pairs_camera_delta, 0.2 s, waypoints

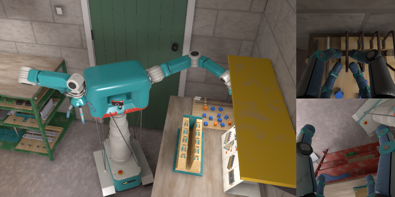R -372 81 1492, -1 78 62, 95 -19 26, 126, tips 0 -73 123, 72 0 123, 0 72 123, -72 0 123. L 631 9 1832, 57 71 43, 44 18 -88, 22, tips 0 18 123, 18 0 123, 0 -18 123, -18 0 123. Base. Camera 1287, 1 -78 -62

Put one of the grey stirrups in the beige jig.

R: position x=+0 y=+1 z=-1 | L: position x=+6 y=+11 z=+5 rotation rx=+0.1 ry=+0.0 rz=+0.0 grip=-1 index index_x=+0 index_y=+0 index_z=+0 middle middle_x=+0 middle_y=+0 middle_z=+0 ring ring_x=+0 ring_y=+0 ring_z=+0 | base forward=+1 left=+0 turn_left=+0.0
